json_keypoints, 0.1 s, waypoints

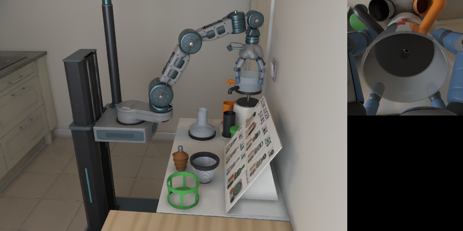R 623 33 278, -1 0 -100, 78 63 -1, 116, tips 0 -67 157, 68 0 158, 0 68 158, -68 0 158. Base. Camera 460 -1446 761, -12 90 -42, 99 12 -2
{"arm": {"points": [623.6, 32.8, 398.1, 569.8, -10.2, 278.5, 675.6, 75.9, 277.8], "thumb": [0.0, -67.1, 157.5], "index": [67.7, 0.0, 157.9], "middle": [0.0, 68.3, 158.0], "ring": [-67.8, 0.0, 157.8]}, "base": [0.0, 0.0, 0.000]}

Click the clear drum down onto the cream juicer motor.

{"arm": {"points": [627.2, 36.7, 397.6, 579.4, -2.0, 277.8, 674.1, 75.6, 277.5], "thumb": [0.0, -34.8, 153.2], "index": [19.0, 0.0, 148.1], "middle": [0.0, 19.4, 148.4], "ring": [-18.5, 0.0, 148.1]}, "base": [0.1, 0.0, 0.000]}
